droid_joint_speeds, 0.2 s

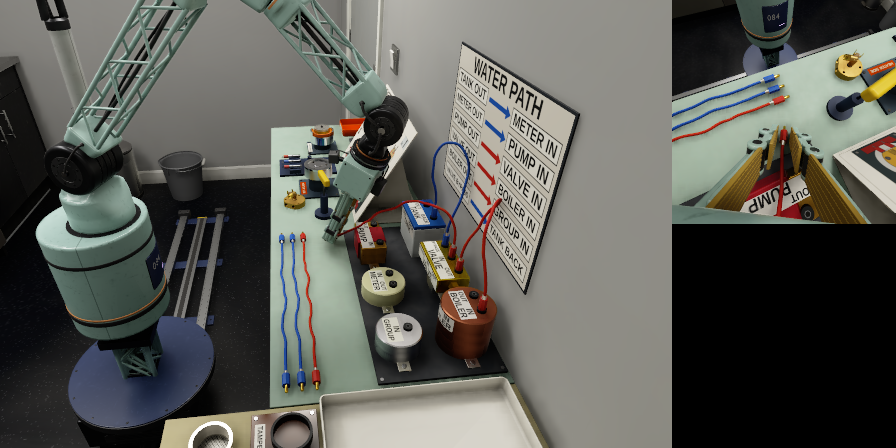R joints 20 38 99 5 64 9, 664 -200 39, -32 19 -93, 52 86 0, 24. Torso joints 31. Camera 554 -1172 701, 10 83 -55, 99 -12 0

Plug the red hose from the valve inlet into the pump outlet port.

[0.00, 0.00, 0.00, -0.01, 0.00, -0.01, 1.00, 0.000]
